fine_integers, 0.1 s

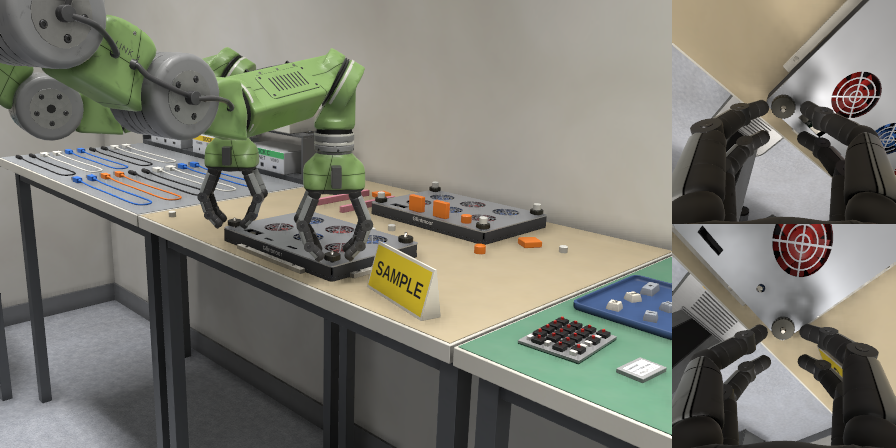R 450 -146 53, -2 -2 -100, 79 -61 0, 32, tips 19 -24 147, 18 24 146, -18 23 146, -18 -23 147. L 451 123 48, -2 -2 -100, 69 -72 0, 31, tips 18 24 146, 18 -23 146, -18 -23 147, -18 23 146. Base. Camera -273 -943 382, 65 71 -26, 74 -67 1
45034,-14646,5326,28111,13747,-356,3169,1894,-2378,14660,1842,2392,14623,-1842,2290,14649,-1842,-2308,14665,45104,12302,4765,29077,11663,-356,3116,1846,2369,14644,1842,-2347,14638,-1842,-2350,14666,-1842,2330,14637,0,0,0

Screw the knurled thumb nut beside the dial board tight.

45880,-14932,5296,23738,20324,-311,3164,1895,-2400,14655,1842,2465,14631,-1842,2245,14680,-1842,-2336,14670,45847,11881,4778,25162,18591,-256,3137,1846,2414,14655,1842,-2347,14633,-1842,-2361,14660,-1842,2340,14631,-5,-1,1
